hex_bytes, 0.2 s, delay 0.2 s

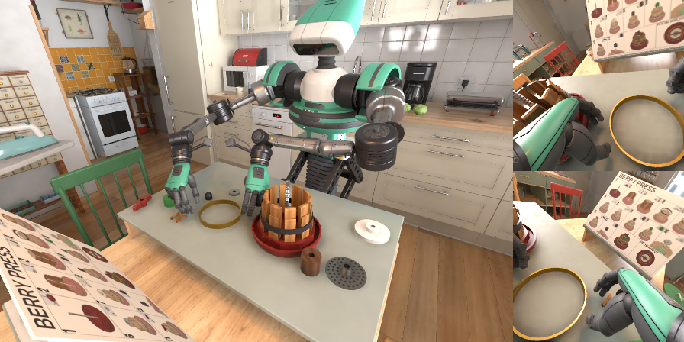R -217 445 645, 25 97 -6, -23 0 -97, 40, tips 15 19 125, 24 75 125, 6 74 125, -10 40 66, -21 39 59. L -44 448 632, -25 97 0, -5 -1 100, 40, tips 15 -19 124, 24 -74 125, 6 -75 126, -10 -40 66, -21 -39 60. Base. Camera 595, -1 45 89, 100 3 0

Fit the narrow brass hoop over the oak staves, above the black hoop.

7FD7EC86380080080094C8008008008008008008008008008008008008008008007EF7F686680980A80294C800800800800800800800800800800800800800800800800800800
